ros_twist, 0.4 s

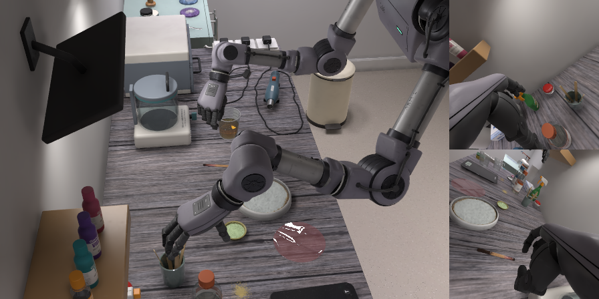R 500 -192 131, 0 0 -100, 48 88 0, 13, tips 16 26 109, 23 66 109, 5 43 75, -11 40 67, -27 37 60. L 592 425 305, 0 0 -100, -100 0 0, 96, tips 15 12 123, 26 -105 124, 5 -106 125, -16 -106 122, -40 -102 103. Base. Camera 605 1150 1154, -7 -76 -64, -99 10 -1

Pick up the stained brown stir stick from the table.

right_twist: {linear: {x: 0.065, y: 0.091, z: -0.096}, angular: {x: 0.00, y: 0.00, z: 0.58}}
right_gripper: {position: 0.013}
right_thumb: {thumb_x: 0.000, thumb_y: 0.000, thumb_z: 0.000}
right_index: {index_x: 0.000, index_y: 0.000, index_z: 0.000}
right_middle: {middle_x: 0.000, middle_y: 0.000, middle_z: 0.000}
right_ring: {ring_x: 0.000, ring_y: 0.000, ring_z: -0.003}
right_little: {little_x: 0.000, little_y: 0.000, little_z: 0.000}
left_twist: {linear: {x: 0.000, y: 0.000, z: 0.000}, angular: {x: 0.00, y: 0.00, z: 0.00}}
left_gripper: {position: 0.096}
left_thumb: {thumb_x: 0.000, thumb_y: 0.000, thumb_z: 0.000}
left_index: {index_x: 0.000, index_y: 0.000, index_z: 0.000}
left_middle: {middle_x: 0.000, middle_y: 0.000, middle_z: 0.000}
left_ring: {ring_x: 0.000, ring_y: 0.000, ring_z: 0.000}
left_little: {little_x: 0.000, little_y: 0.000, little_z: 0.000}
cmd_vel: {linear: {x: 0.000, y: 0.000}, angular: {z: 0.000}}
